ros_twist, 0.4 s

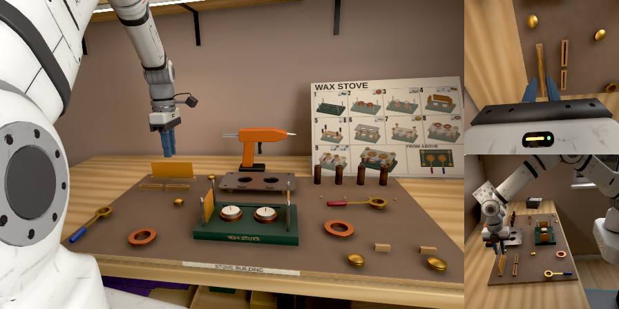R 661 236 104, 0 0 -100, -99 -14 0, 20. Base. Camera -13 -204 329, 90 33 -30, 32 -94 -6

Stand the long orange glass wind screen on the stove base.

twist: {linear: {x: -0.003, y: 0.002, z: -0.046}, angular: {x: 0.00, y: 0.00, z: 0.00}}
gripper: {position: 0.020}
cmd_vel: {linear: {x: 0.000, y: 0.000}, angular: {z: 0.000}}
